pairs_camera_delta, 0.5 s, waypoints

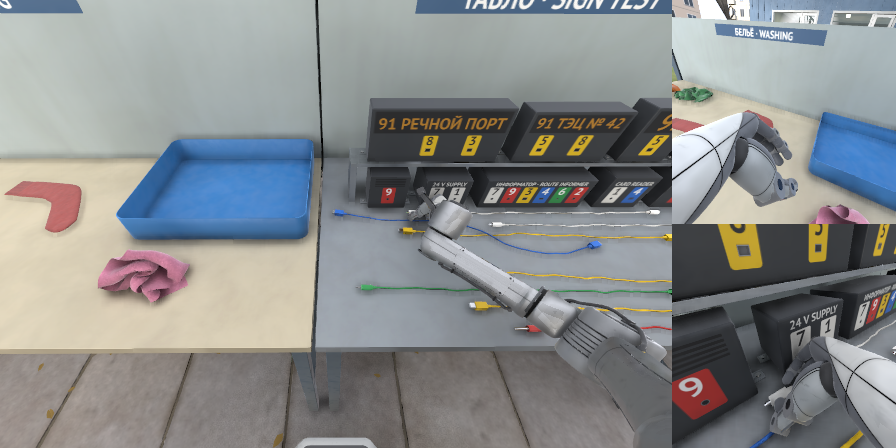R 253 -40 879, -43 19 88, 75 -48 47, 11, tips 16 31 122, 18 69 123, 7 46 80, -11 43 71. L -641 0 457, 49 24 84, 64 55 -53, 28, tips 15 -29 134, 25 -72 136, 6 -72 135, -11 -73 131. Base. Head 0 46. Camera 1434, 0 -69 -72

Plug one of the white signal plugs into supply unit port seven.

R: position x=-3 y=+5 z=+7 rotation rx=-0.1 ry=+0.0 rz=+0.1 grip=-2 thumb thumb_x=+0 thumb_y=+4 thumb_z=+0 index index_x=+0 index_y=-2 index_z=+1 middle middle_x=+0 middle_y=+0 middle_z=+1 ring ring_x=+0 ring_y=+0 ring_z=+0 | L: position x=+1 y=+0 z=+0 grip=+1 thumb thumb_x=+0 thumb_y=+1 thumb_z=+0 index index_x=+0 index_y=+0 index_z=+0 middle middle_x=+0 middle_y=+0 middle_z=+0 | base forward=+0 left=+0 turn_left=+0.0
